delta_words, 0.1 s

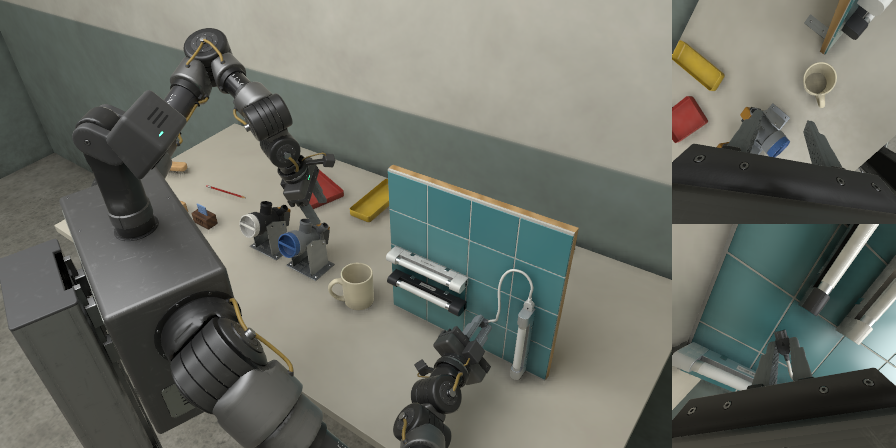R 223 956 859, 57 1 82, -58 -70 41, 17. L -119 828 1147, 29 94 15, -23 22 -95, 59. Base. Camera 1081, -6 61 79, 100 9 0

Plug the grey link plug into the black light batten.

R left 1 away 7 tipaway 8 ccw 2 tipleft 11 close 17 L right 0 B500500500
